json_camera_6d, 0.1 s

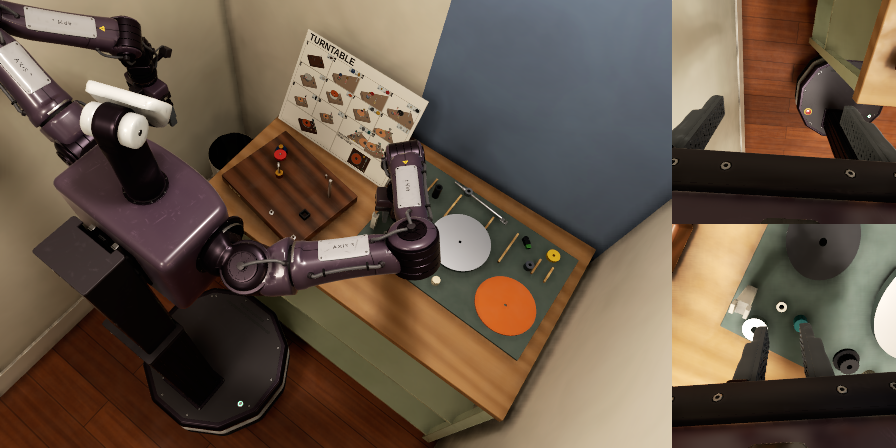R 152 -16 1367, -6 47 88, 100 6 3, 28. L -492 -312 1381, -6 47 88, 80 55 -24, 110. Base. Camera 1293, 6 -47 -88
{"right": {"position": [0.152, -0.016, 1.367], "rotation": [0.041, -0.880, 0.474, 0.998, 0.062, 0.030], "gripper": 0.028}, "left": {"position": [-0.492, -0.312, 1.381], "rotation": [0.597, -0.691, 0.408, 0.800, 0.550, -0.239], "gripper": 0.110}, "base": [0.000, 0.000, 0.000]}

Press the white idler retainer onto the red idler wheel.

{"right": {"position": [0.151, -0.011, 1.375], "rotation": [0.041, -0.880, 0.474, 0.998, 0.063, 0.030], "gripper": 0.028}, "left": {"position": [-0.492, -0.312, 1.381], "rotation": [0.597, -0.691, 0.407, 0.800, 0.550, -0.238], "gripper": 0.110}, "base": [0.000, 0.000, 0.000]}
